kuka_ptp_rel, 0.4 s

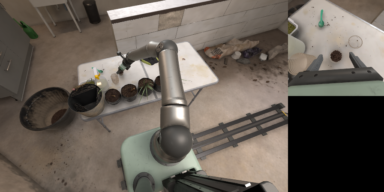R joints 21 75 38 74 -26 17 -36, 748 98 691, 40 39 -83, 70 -72 0, 87. Torso joints 480. Base. Camera -4 129 1475, 48 -15 -86, -31 -95 0

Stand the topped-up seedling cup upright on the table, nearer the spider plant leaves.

PTP_REL {A1 -0.51, A2 6.21, A3 2.65, A4 -6.61, A5 -1.72, A6 3.67, A7 -5.88}
GRIP(74.5)
